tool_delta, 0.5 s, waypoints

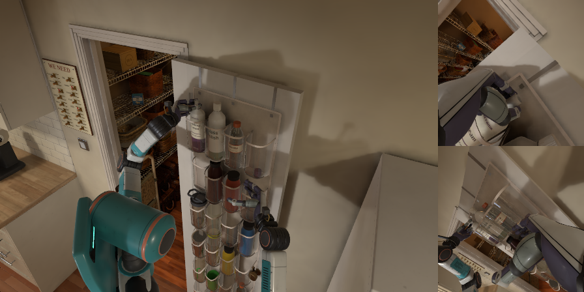R 89 718 788, -82 0 57, 57 0 82, 93, tips 15 -10 122, 21 103 119, 4 105 123, -12 106 119, -28 102 98. L -84 545 1144, 91 -3 42, 42 -2 -91, 19, tips 16 -28 122, 24 -62 123, 6 -61 122, -8 -29 65, -17 -31 57. Camera 2395, 1 55 83, 100 -2 0

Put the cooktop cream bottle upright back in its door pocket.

R501499501500500500500t500500500i500501500m500500500r500499500l500500501 L501500498500500499521t500510499i500486500m500487500r499499507l500500505
